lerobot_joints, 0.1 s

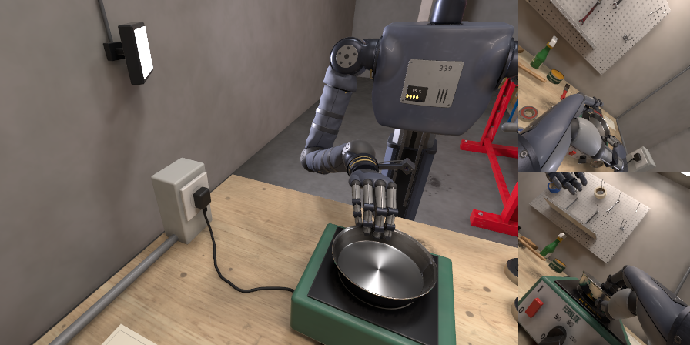R joints 14 12 -31 118 -13 -39 25, 578 -29 122, 74 23 -63, 58 25 77, 3, tips 17 40 124, 21 60 126, 5 55 126, -13 59 122, -27 63 109. L joints 9 37 2 139 -126 49 -90, 474 141 284, 29 -96 -8, -96 -29 1, 96, tips 15 12 123, 21 -106 124, 4 -106 125, -13 -107 122, -28 -104 102. Torso joints 727. Camera 1013 -29 475, -75 -42 -50, -47 88 -3
{"right_j1.pos": 13.9, "right_j2.pos": 12.1, "right_j3.pos": -31.0, "right_j4.pos": 117.7, "right_j5.pos": -12.7, "right_j6.pos": -39.3, "right_j7.pos": 24.9, "right_grip.pos": 3, "right_thumb_x.pos": 16.6, "right_thumb_y.pos": 40.0, "right_thumb_z.pos": 124.0, "right_index_x.pos": 21.3, "right_index_y.pos": 60.3, "right_index_z.pos": 125.7, "right_middle_x.pos": 4.7, "right_middle_y.pos": 55.1, "right_middle_z.pos": 126.0, "right_ring_x.pos": -12.6, "right_ring_y.pos": 59.2, "right_ring_z.pos": 121.7, "right_little_x.pos": -26.7, "right_little_y.pos": 62.8, "right_little_z.pos": 109.1, "left_j1.pos": 9.2, "left_j2.pos": 37.5, "left_j3.pos": 2.0, "left_j4.pos": 139.3, "left_j5.pos": -125.9, "left_j6.pos": 49.1, "left_j7.pos": -89.8, "left_grip.pos": 100, "left_thumb_x.pos": 15.0, "left_thumb_y.pos": 12.0, "left_thumb_z.pos": 123.1, "left_index_x.pos": 21.1, "left_index_y.pos": -105.6, "left_index_z.pos": 124.2, "left_middle_x.pos": 4.0, "left_middle_y.pos": -106.2, "left_middle_z.pos": 125.3, "left_ring_x.pos": -12.6, "left_ring_y.pos": -106.9, "left_ring_z.pos": 121.5, "left_little_x.pos": -28.2, "left_little_y.pos": -104.4, "left_little_z.pos": 102.2, "t1.pos": 726.9}

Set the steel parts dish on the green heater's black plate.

{"right_j1.pos": 14.1, "right_j2.pos": 12.1, "right_j3.pos": -31.0, "right_j4.pos": 118.7, "right_j5.pos": -12.4, "right_j6.pos": -40.4, "right_j7.pos": 24.7, "right_grip.pos": 14, "right_thumb_x.pos": 16.1, "right_thumb_y.pos": 30.4, "right_thumb_z.pos": 124.0, "right_index_x.pos": 21.2, "right_index_y.pos": 68.3, "right_index_z.pos": 125.2, "right_middle_x.pos": 4.7, "right_middle_y.pos": 63.1, "right_middle_z.pos": 125.5, "right_ring_x.pos": -12.6, "right_ring_y.pos": 67.3, "right_ring_z.pos": 121.7, "right_little_x.pos": -26.7, "right_little_y.pos": 69.2, "right_little_z.pos": 109.1, "left_j1.pos": 9.2, "left_j2.pos": 37.5, "left_j3.pos": 2.0, "left_j4.pos": 139.3, "left_j5.pos": -125.9, "left_j6.pos": 49.1, "left_j7.pos": -89.8, "left_grip.pos": 100, "left_thumb_x.pos": 15.0, "left_thumb_y.pos": 12.0, "left_thumb_z.pos": 123.1, "left_index_x.pos": 21.1, "left_index_y.pos": -105.6, "left_index_z.pos": 124.2, "left_middle_x.pos": 4.0, "left_middle_y.pos": -106.2, "left_middle_z.pos": 125.3, "left_ring_x.pos": -12.6, "left_ring_y.pos": -106.9, "left_ring_z.pos": 121.5, "left_little_x.pos": -28.2, "left_little_y.pos": -104.4, "left_little_z.pos": 102.2, "t1.pos": 726.9}
